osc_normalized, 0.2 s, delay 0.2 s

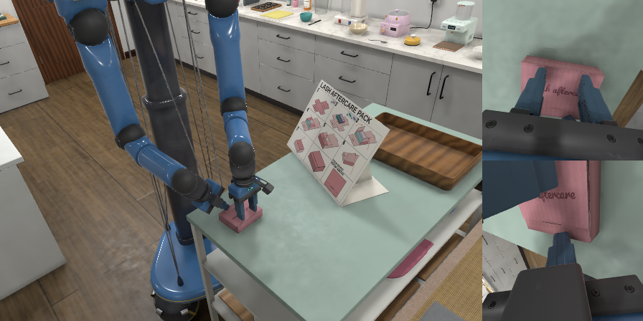R 421 13 44, -18 55 -82, 28 -77 -58, 0. L 492 63 53, 0 0 -100, 30 -95 0, 44. Base. Camera 1329 -286 897, -75 31 -58, 43 90 -8

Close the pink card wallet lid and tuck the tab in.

[0.000, 0.000, 0.000, 0.000, 0.000, 0.000, 0.99, 0.000, 0.000, 0.000, 0.000, 0.000, 0.000, 0.07, 0.000, 0.000, 0.000]
